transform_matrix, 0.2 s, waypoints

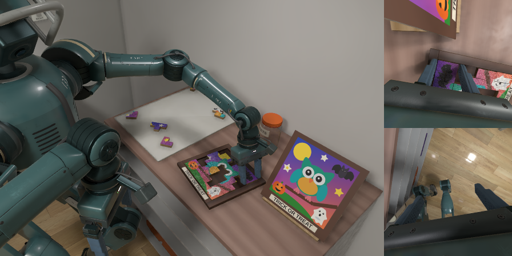R 354 -219 251, 0 0 -100, 0 -100 0, 110. L 621 178 26, 17 -20 -97, -76 -64 0, 47. Base. Camera 566 -532 756, -15 78 -61, 98 20 1
right matrix: 1.000 0.000 0.001 0.354 0.000 -1.000 0.002 -0.219 0.001 -0.002 -1.000 0.251; gripper: 0.110
left matrix: 0.622 -0.764 0.172 0.621 -0.739 -0.645 -0.197 0.178 0.261 -0.005 -0.965 0.026; gripper: 0.047
base: 0.000 0.000 0.000

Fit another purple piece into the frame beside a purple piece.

right matrix: 1.000 0.000 0.000 0.354 0.000 -1.000 0.002 -0.219 0.000 -0.002 -1.000 0.251
left matrix: 0.626 -0.761 0.169 0.620 -0.734 -0.648 -0.201 0.179 0.263 0.002 -0.965 0.037; gripper: 0.059
